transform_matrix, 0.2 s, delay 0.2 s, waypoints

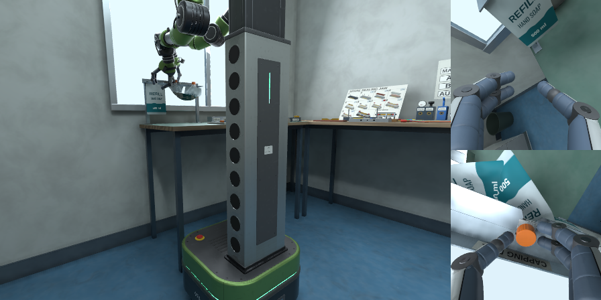R 661 -3 1109, 0 1 -100, -45 89 1, 32, tips 0 -25 145, 12 24 146, -12 23 146. L 465 183 1046, 73 15 -66, -39 -70 -59, 32, tips 0 25 146, 12 -24 147, -12 -24 147. Base. Camera -779 665 864, 79 -59 -15, -60 -80 -1
right matrix: -0.892 -0.452 -0.003 0.661 -0.452 0.892 0.006 -0.003 0.000 0.007 -1.000 1.109; gripper: 0.032; thumb: 0.000 -0.025 0.145; index: 0.012 0.024 0.146; middle: -0.012 0.023 0.146
left matrix: 0.555 -0.395 0.732 0.465 -0.697 -0.702 0.150 0.183 0.455 -0.593 -0.664 1.046; gripper: 0.032; thumb: 0.000 0.025 0.146; index: 0.012 -0.024 0.147; middle: -0.012 -0.024 0.147
base: 0.000 0.000 0.000

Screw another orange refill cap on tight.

right matrix: -0.201 -0.980 -0.007 0.660 -0.980 0.201 0.000 -0.004 0.001 0.007 -1.000 1.109; gripper: 0.033; thumb: 0.000 -0.026 0.145; index: 0.012 0.025 0.146; middle: -0.012 0.024 0.146
left matrix: 0.549 -0.395 0.737 0.465 -0.696 -0.704 0.141 0.182 0.462 -0.590 -0.661 1.046; gripper: 0.031; index: 0.012 -0.023 0.146
